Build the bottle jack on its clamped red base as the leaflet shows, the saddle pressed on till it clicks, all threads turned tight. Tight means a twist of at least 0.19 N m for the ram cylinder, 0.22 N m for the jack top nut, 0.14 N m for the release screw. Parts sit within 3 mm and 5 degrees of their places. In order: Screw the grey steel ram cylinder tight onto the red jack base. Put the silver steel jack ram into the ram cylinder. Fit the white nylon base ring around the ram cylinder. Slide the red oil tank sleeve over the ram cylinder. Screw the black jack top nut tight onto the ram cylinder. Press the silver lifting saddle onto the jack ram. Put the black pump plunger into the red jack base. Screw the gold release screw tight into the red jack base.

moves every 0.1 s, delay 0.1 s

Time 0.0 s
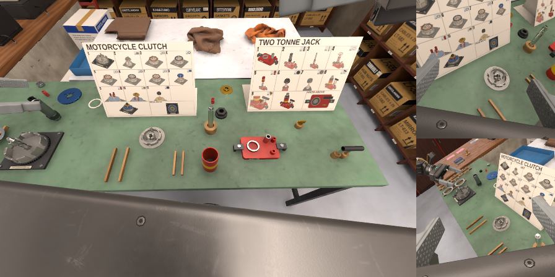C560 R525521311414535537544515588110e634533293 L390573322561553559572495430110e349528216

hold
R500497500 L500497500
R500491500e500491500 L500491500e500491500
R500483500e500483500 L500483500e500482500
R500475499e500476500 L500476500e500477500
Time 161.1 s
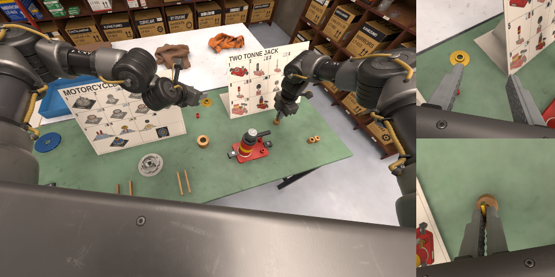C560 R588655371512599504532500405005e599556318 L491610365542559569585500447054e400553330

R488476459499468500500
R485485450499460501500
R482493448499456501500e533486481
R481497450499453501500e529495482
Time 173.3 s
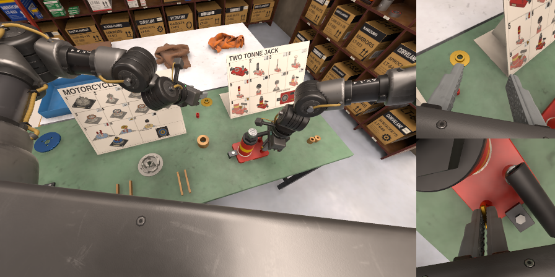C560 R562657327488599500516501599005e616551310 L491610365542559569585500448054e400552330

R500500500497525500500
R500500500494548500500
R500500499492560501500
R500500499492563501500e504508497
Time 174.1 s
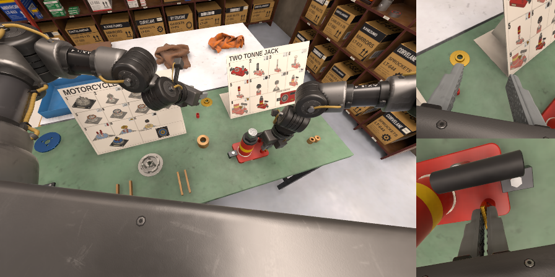C560 R562657328488599502599511508006e620558308 L491610365542559569585500448054e400553330

R499500499491564501500e502507498
R499500499492563502500
R499500499492563502500
R499500499492563502500
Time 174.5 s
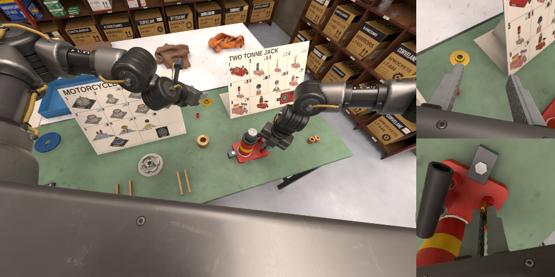C560 R562657327489599501567509426006e621561307 L491610365542559569585500448054e400553330

R499500499492563501500e503507497
R499500499493559501500
R499500499495538501500
R499500500498516501500
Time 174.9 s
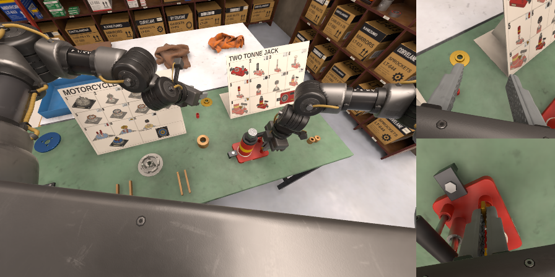C560 R562657327489599501490500400005e621564306 L491610365542559569585500448054e400553330

hold
hold
R499500500500499501537 L499500500
hold
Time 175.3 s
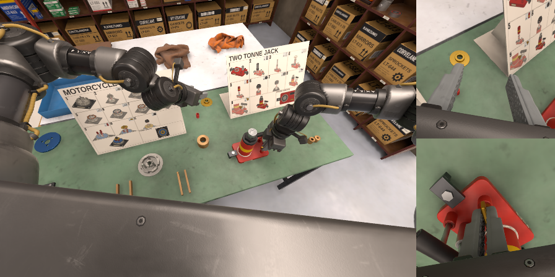C560 R562657328488599501483499401005e621564306 L491610365542559569585500448054e400553330

hold
hold
R500500500500500500500
hold
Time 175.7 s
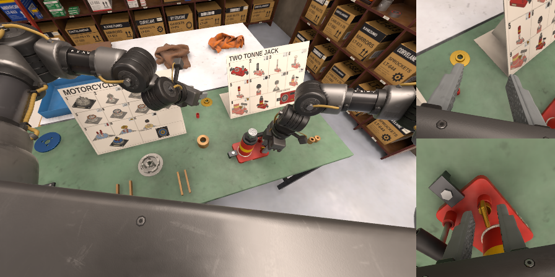C560 R562657328488599501484499401042e622564305 L491610365542559569585500447054e400553330

R501500499500496500500 L501500500
R501500499503475500500
R500500500506453500500e498491503
R500500500508441500500
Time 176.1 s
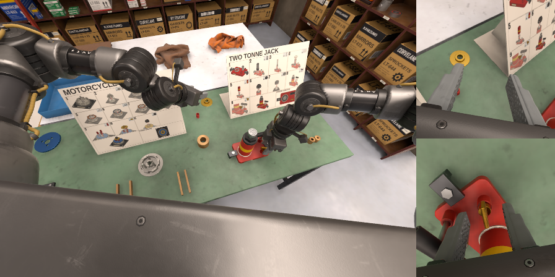C560 R562657327488599500507501400042e621563306 L491610365542559569585500448054e400553330

R500500500508438499500
R500499500508437499500
R499499500507437500500
R500500500507437500500e497491503
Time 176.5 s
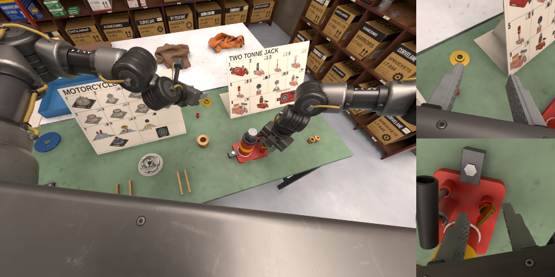C560 R562657327488599501581510442042e620560307 L492610365542559569585500448054e400553330

R500500500508437500500
R500500500508437499500
R500500500508437499500e496488504
R500499500508438500500
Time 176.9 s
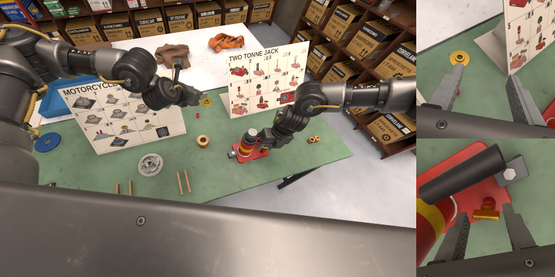C560 R562657327488599501595511528042e619556309 L491610365542559569585500448054e400553330

R500500500508436500500
R500500499507437500500
R500500500507442500460e494491503
R500499500505462500460
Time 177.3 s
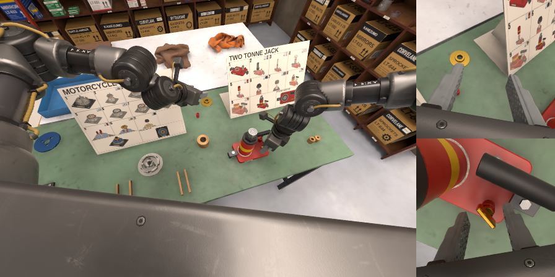C560 R562657327488599501538504592042e617552310 L491610365542559569585500448054e400552330

R500499500502485500460
hold
R500500500500500500500
hold
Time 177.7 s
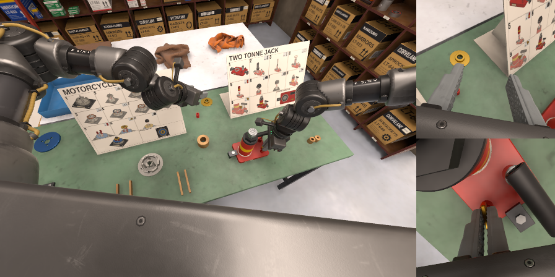C560 R562656327488599501516501599005e617551310 L492610365542559569585500448054e400552330

R500500499499504500500
R500500499497525500500
R500500499494548500500
R500500499492559500500
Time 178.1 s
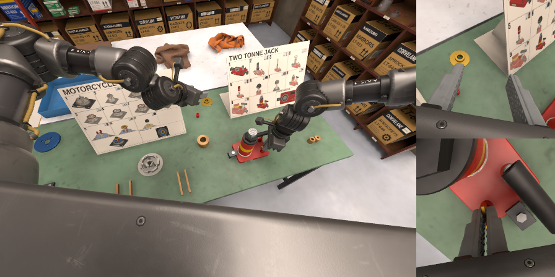C560 R562656327488599502538503593005e618553309 L492610365542559569585500448054e400552330

R500500499491563501500e502509498
R500500499491563501500
R500500499491563501500
R500500499491564501500e502507498
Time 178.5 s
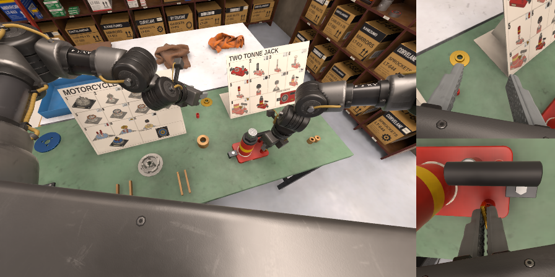C560 R562657328488599502595511529006e620557308 L492610365542559569585500447054e400553330

R500501499491563501500
R499501499492563501500
R499501499492563501500
R499501499492563502500
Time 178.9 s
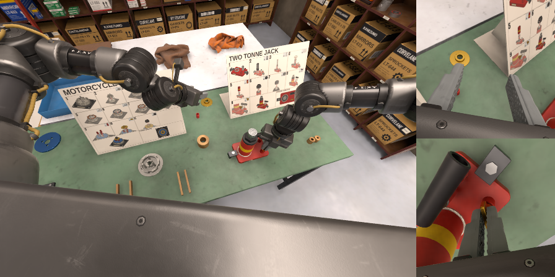C560 R562657328489599502582510443006e620560307 L491610365542559569585500448054e400553330

R499501499492563502500e503507497
R499501499492564502500
R499501499492559501500
R499501499495539501500
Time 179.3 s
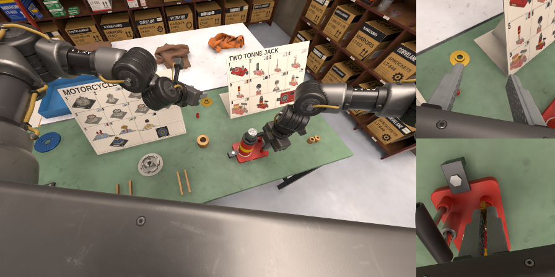C560 R562657328489599501507502400005e621563306 L491610365542559569585500448054e400553330

R499501499498515501500
hold
R499501500 L499499500
hold
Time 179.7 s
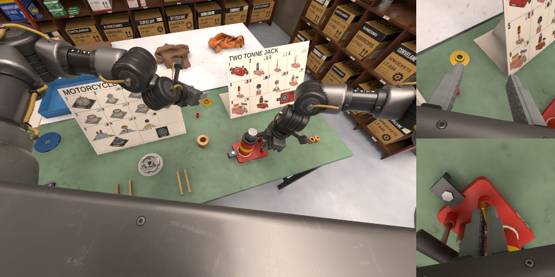C560 R562657328489599501483499401005e621564306 L491610365542559569585500448054e400553330

R499501500500499501537
hold
hold
hold
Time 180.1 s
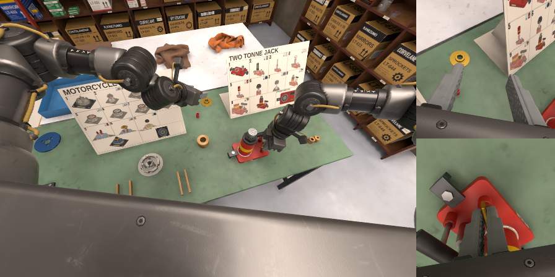C560 R562657328488599501484499401019e621564306 L491610365542559569585500448054e400552330

hold
L500500499
R500499499501487500500
R500499500504463500500
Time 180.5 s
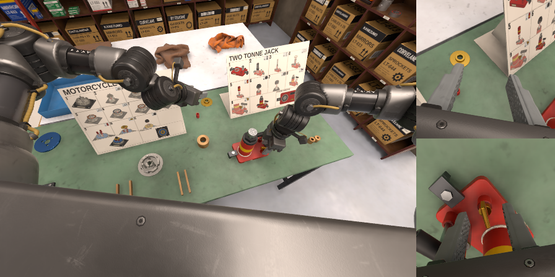C560 R562657327488599501486499401042e622564306 L491610365542559569585500448054e400552330

R500500500507445500500e498490503
R500500500508439500500
R500500499508438499500
R500500500508438499500
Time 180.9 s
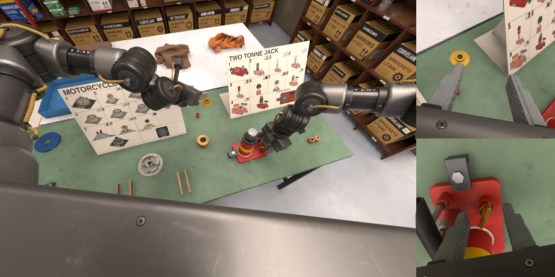C560 R562657327488599501557508418042e621561307 L491610365542559569585500448054e400553330

R500500500508437500500
R500499500507437500500e497490503
R500499500508438499500
R500500500508437499500 L500500500
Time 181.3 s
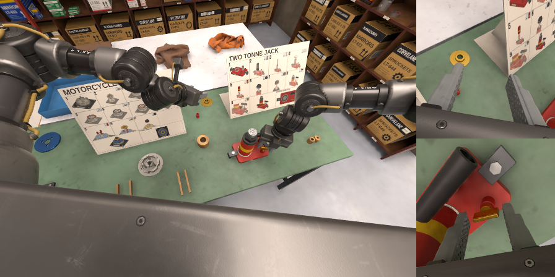C560 R562657327488599500599512494042e619557308 L491610365542559569585500447054e400553330

R500500500508437500500e497489503
R500500500507437500500
R500500500507437500500
R500500500508437500500
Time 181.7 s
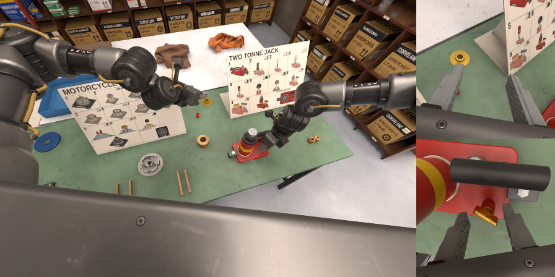C560 R562657327488599501566508575042e618553309 L491610365542559569585500448054e400552330

R500499500506451500460
R500499500503474500460
R500500500501493500460
hold
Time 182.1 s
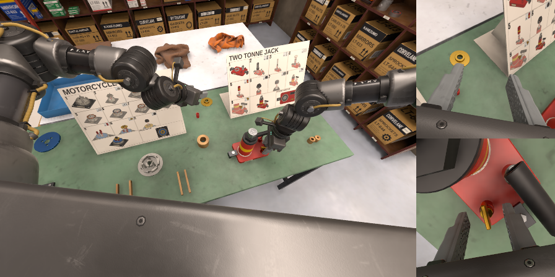C560 R562656328488599501516501599034e617552310 L491610365542559569585500448054e400552330

R500500499500500500473
hold
hold
hold
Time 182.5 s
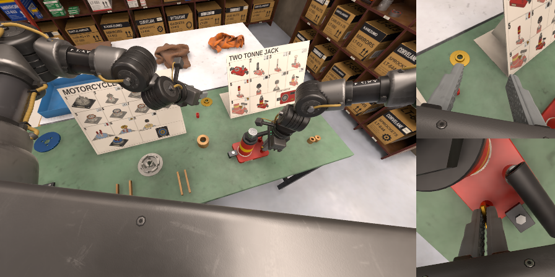C560 R562657327488599501516501599005e617552310 L491610365542559569585500448054e400552330

R500500500498514500500e500499500
R500500500495537500500
R500500500493555500500
R500500499492562500500
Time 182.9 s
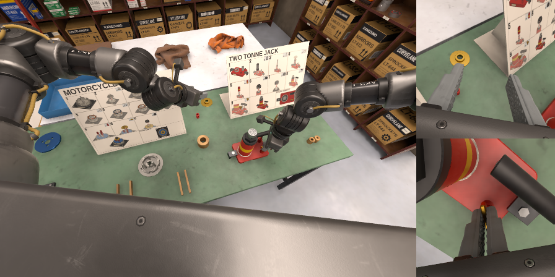C560 R562657328488599501557506582006e618554309 L491610365542559569585500447054e400553330

R500500499492562500500e503506498
R500500499491563501500
R500500499491563501500
R500500499491563501500
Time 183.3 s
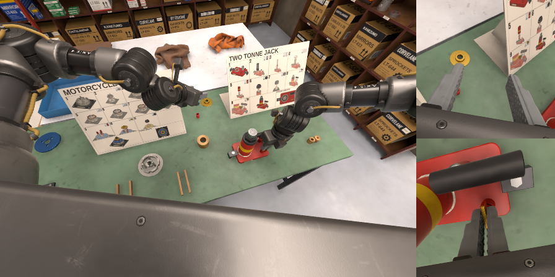C560 R562657328488599502599512507006e620557308 L491610365542559569585500448054e400553330

R500500499492564501500e501509498
R499500499492563501500
R499500499492563502500
R499500499492563502500e504509496
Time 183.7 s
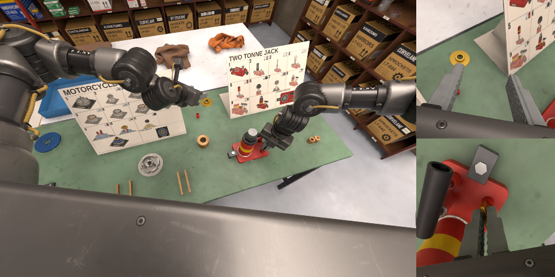C560 R562657327489599501567508427006e620561307 L491610365542559569585500448054e400553330

R499500499492563502500
R499501499492563502500
R499501500494550501500
R499500500497527501500
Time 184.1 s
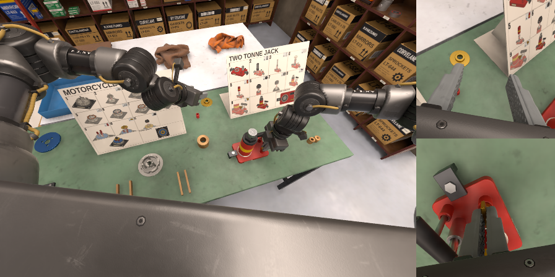C560 R562657328489599501490500400005e621565306 L491610365542559569585500447054e400553330

hold
hold
hold
R499500500500499501537
hold
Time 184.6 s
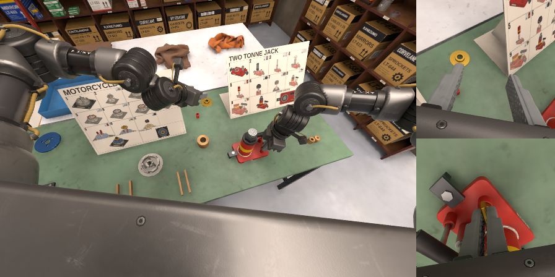C560 R562657328488599501484499401005e622565305 L491610365542559569585500448054e400553330

hold
hold
hold
R501500499
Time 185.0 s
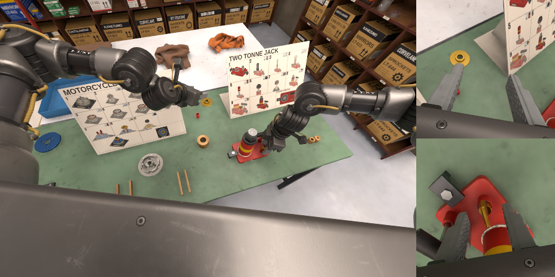C560 R562657328488599501484499401042e622565305 L491610365542559569585500448054e400553330

R501500499501487500500e498496502
R500500500504464499500
R500500500507445499500
R500500500508438500500e498490503
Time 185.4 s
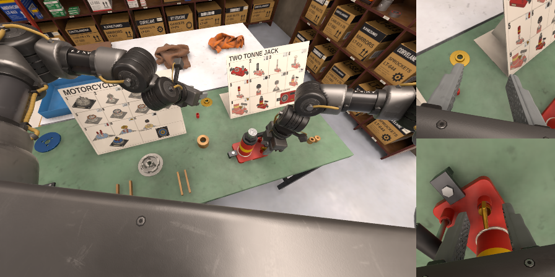C560 R562657327488599501516503401042e621563306 L491610365542559569585500448054e400553330

R500500500508437500500
R500499500508438500500
R500499500507437499500
R500500500508437499500e496489504
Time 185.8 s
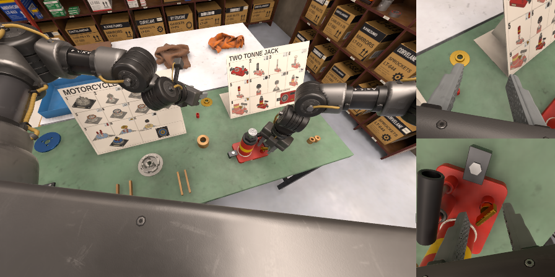C560 R562657327488599501587511451042e620560307 L491610365542559569585500448054e400553330

R500500500508437500500
R500500500507438500500 L500500500
R500499500508437500500
R500500500508437500500e495489504
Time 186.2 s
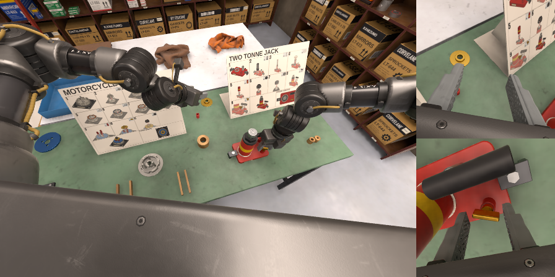C560 R562657328488599501592511538042e619556308 L491610365542559569585500448054e400553330

R500500500508437500500
R500499500508437499500
R500499500506451499460
R500500500503475500460
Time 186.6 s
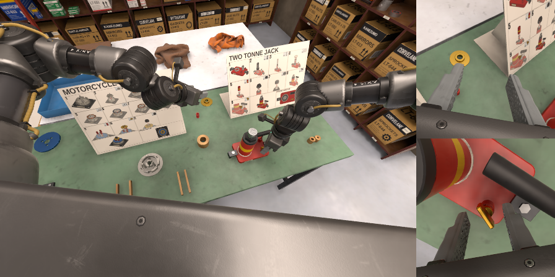C560 R562657327488599501529502596042e617552310 L491610365542559569585500448054e400552330

R500500500501492500460
R500500499500499500460
hold
hold
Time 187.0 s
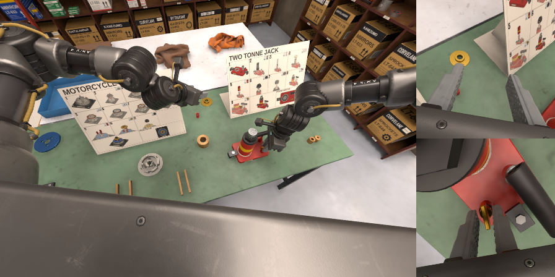C560 R562657328488599501516501599006e617551310 L491610365542559569585500448054e400552330

hold
hold
R500500500498513500500
R500500500496535500500
R500500500494551501500e502508498
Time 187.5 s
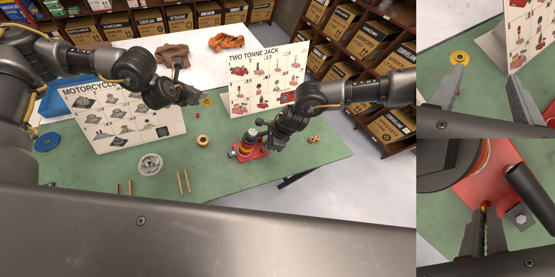C560 R562657328488599501528502596005e617553309 L491610365542559569585500448054e400552330

R500500499492558501500
R500500499492559501500
R500500499492559500500
R500500499492558500500e501507499
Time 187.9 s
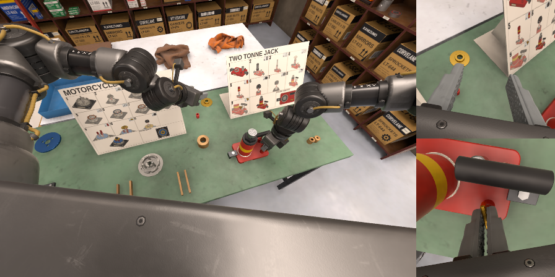C560 R562658327488599502589510545006e619557308 L491610365542559569585500447054e400553330

R500500499491559501500
R499500499492559502500
R499500499492559502500e503507497
R499501499492559501500
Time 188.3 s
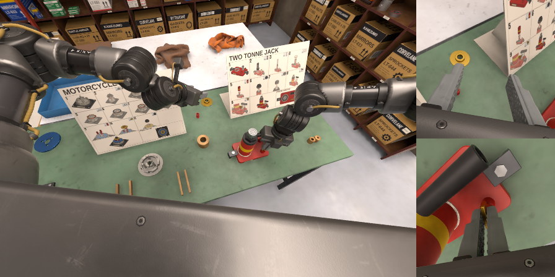C560 R562657327489599502593511465006e620559307 L491610365542559569585500448054e400552330

R499501499492559501500
R499501499493553501500
R499501499495541502500
R499501499496533502500
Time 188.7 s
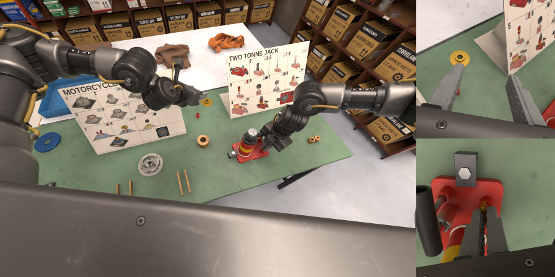C560 R562657327489599501541505409005e621563306 L491610365542559569585500447054e400553330

R499501499497529501500e504503497
R499501499497529501500
R499501499496529501500
R499501499497524501500
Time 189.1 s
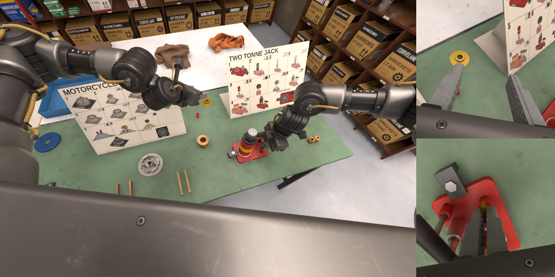C560 R562657328489599501501501400005e621564306 L491610365542559569585500447054e400553330

R499501499498513501500
hold
hold
R500501499500501501536
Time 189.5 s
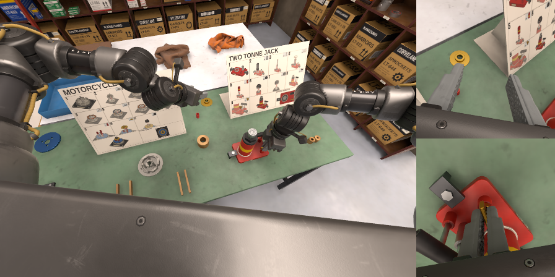C560 R562657328488599501485499401006e621565305 L491610365542559569585500448054e400553330

hold
hold
R500500500
hold
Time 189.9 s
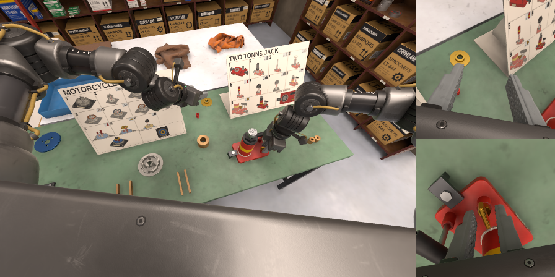C560 R562657327488599501485499401039e622565305 L491610365542559569585500448054e400553330

hold
R500498500
R502486499
R505471498
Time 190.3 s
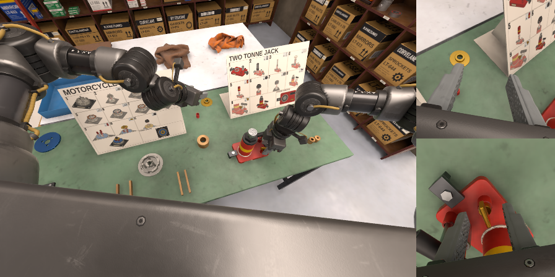C560 R562655327488599501484499401042e622564305 L491610365542559569585500448054e400553330

R510458493e514468493
R516452485
R521451479e523461480
R523454476e522460477
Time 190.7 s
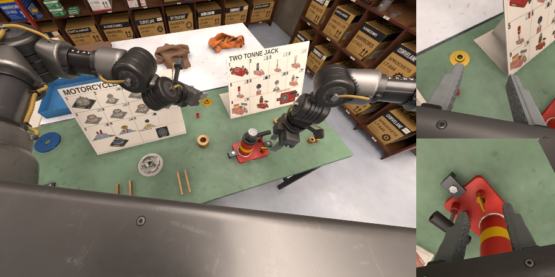C560 R568637322488599502484500401042e630550300 L491610365542559569585500448054e400553330

R520463479e519466478
R515471484499500500500e513473482
R508485490e507484490
R503494497
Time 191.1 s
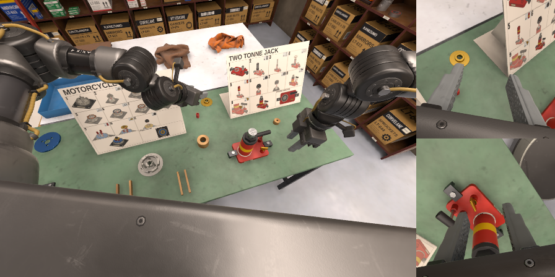C560 R574625316488599501484499401042e636539293 L491610365542559569585500447054e400553331

hold
hold
hold
R500500499
hold
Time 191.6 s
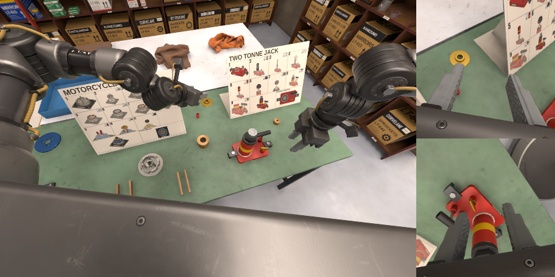C560 R575625316488599501484499401042e636538292 L491610365542559569585500448054e400553330

hold
hold
hold
hold
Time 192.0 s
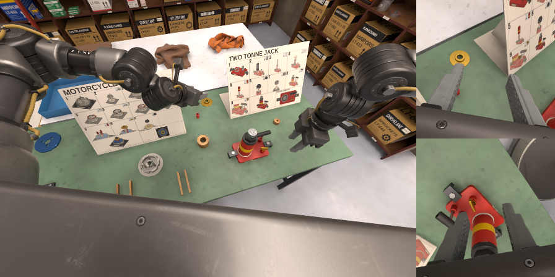C560 R575625315488599501484499401042e636539292 L491610365542559569585500448054e400553330

hold
hold
hold
hold
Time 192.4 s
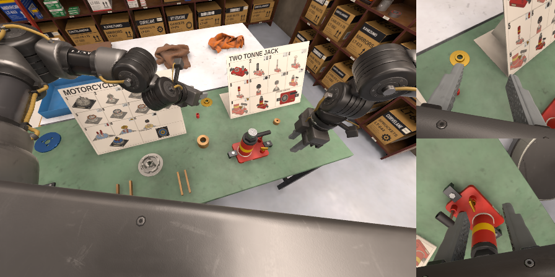C560 R575625315488599501484499401042e636539292 L491610365542559569585500448054e400553330

done
